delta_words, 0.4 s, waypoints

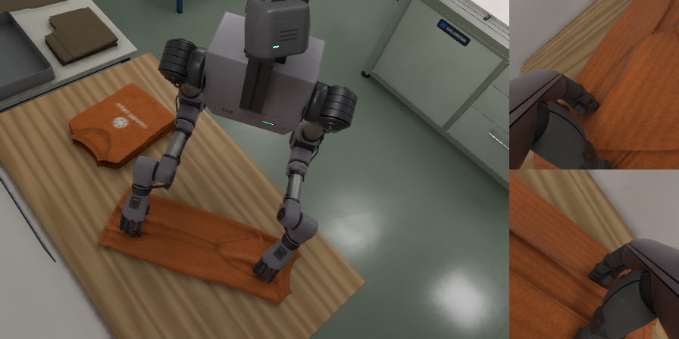R -189 1343 593, -1 100 -1, -24 -1 -97, 77, tips 15 2 127, 25 93 127, 5 96 126, -15 95 122, -38 93 108. L 262 1343 467, -1 100 -2, 72 2 70, 77, tips 13 -5 127, 25 -96 127, 5 -97 125, -15 -95 121, -38 -93 108. Base. Camera 1362, 14 84 53, 99 -16 0

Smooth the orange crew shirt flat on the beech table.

R down 1 tipaway 0 close 1t500500499i500501499m500501500r500499500l500499500 L down 2 away 1 tipaway 0 close 1t501502499i500501499m500502500r500503500l500502501 B496484530
